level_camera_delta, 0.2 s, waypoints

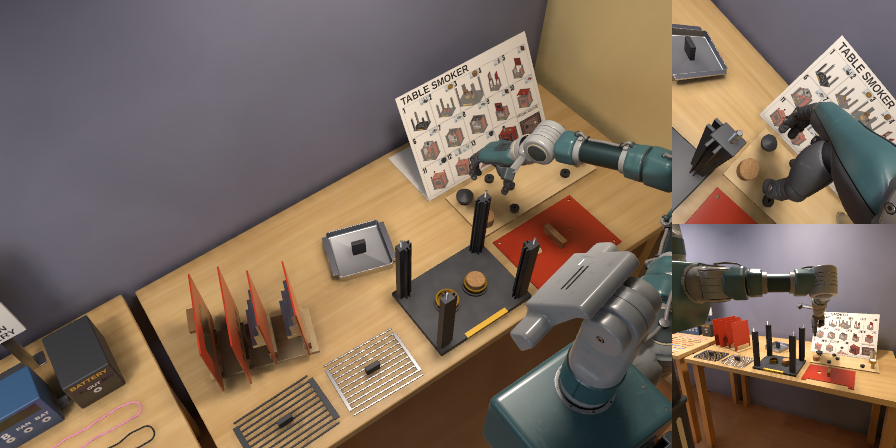R 257 1284 1035, -1 100 0, -73 0 69, 64, tips 15 7 124, 24 86 125, 6 86 125, -10 40 66, -21 39 60. Base. Camera 1477, -7 81 59, 100 9 0

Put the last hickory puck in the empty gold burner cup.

R503540510501480500499t500500500i500500500m500500500r500500500l500500499 B500500500
